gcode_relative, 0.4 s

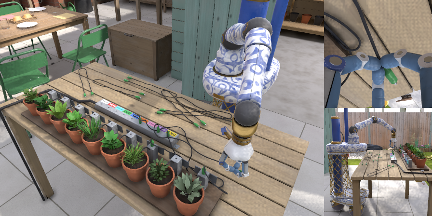R 590 280 57, 1 2 -100, -48 88 1, 1, tips 0 -4 133, 11 7 133, -8 5 132. Base. Camera 1184 421 736, -64 -49 -58, -60 80 -1

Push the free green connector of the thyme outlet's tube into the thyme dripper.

G91 G1 X13.0 Y-16.8 Z48.8 A4.4 B-4.6 C-30.6 S0.4
M100 (index) -0.6 -0.2 -1.4
M100 (middle) 1.4 -0.7 -0.6
